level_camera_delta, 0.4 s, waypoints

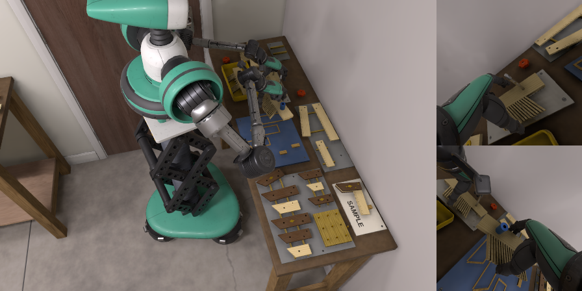R 175 1038 974, 6 100 -3, 91 -4 40, 83, tips 15 -2 124, 24 96 125, 6 96 125, -10 43 56, -22 42 51. L 213 1129 1196, 2 100 1, -98 2 -22, 96, tips 15 11 123, 24 -102 125, 7 -105 126, -10 -41 61, -21 -39 56. Base. Camera 2033, -3 81 59, 100 4 0

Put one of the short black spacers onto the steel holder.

R500499500500500500485t502531499i499483501m500484499r500500500l501500500 L458460500498500501500t500501500i500497499m499499500r500500505l500500503
